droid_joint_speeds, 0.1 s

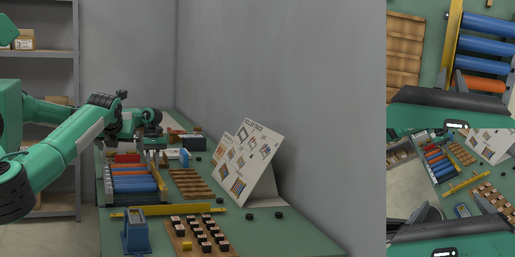R joints 68 70 -51 132 -74 60 -12, 463 -180 285, 25 71 -66, 94 -33 0, 110. L joints 63 51 -60 94 -93 88 -51, 618 283 89, 1 -30 -96, -100 -1 0, 22. Torso joints 609. Base. Camera 380 -1532 600, 21 96 -19, 98 -21 3

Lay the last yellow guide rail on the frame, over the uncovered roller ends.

[0.00, 0.00, 0.00, 0.00, 0.00, 0.00, 0.00, 0.00, 0.18, -0.02, 0.07, 0.04, 0.11, 0.21, 0.11, 0.80, 0.001, 0.000, 0.000, 0.00]
